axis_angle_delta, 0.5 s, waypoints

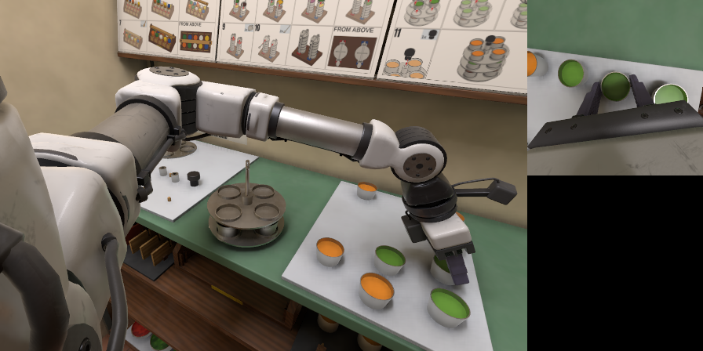R 706 -261 42, 18 -50 -85, -94 -34 0, 51. Camera 274 -114 364, 78 40 -48, 48 -88 5

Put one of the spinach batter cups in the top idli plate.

position: 0.0 3.2 3.5; rotation: 0.00 -0.02 -1.00 2.9; gripper: 4.0
